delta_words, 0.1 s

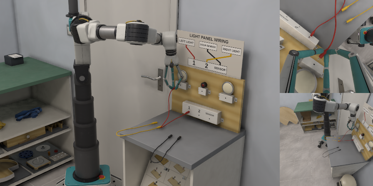R 191 737 2040, 10 99 10, -83 3 56, 6, tips 0 -15 199, 6 3 198, -5 3 198. Base. Camera 927, 0 35 94, 100 0 0

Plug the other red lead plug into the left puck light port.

R right 9 down 1 away 12 ccw 1 close 6t500514495i493489496m505490497 B500500500
